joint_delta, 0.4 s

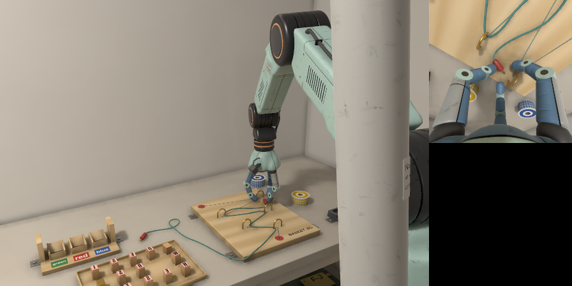R joints 33 53 77 3 47 -24, 468 -333 38, -7 1 -100, 98 -19 -7, 38, tips 0 -17 147, 27 16 147, -27 16 147. Torso joints 285. Base. Camera -174 483 548, 69 -65 -31, -69 -72 -2

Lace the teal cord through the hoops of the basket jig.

R503485539513480630501t500500501i500500500m500500500
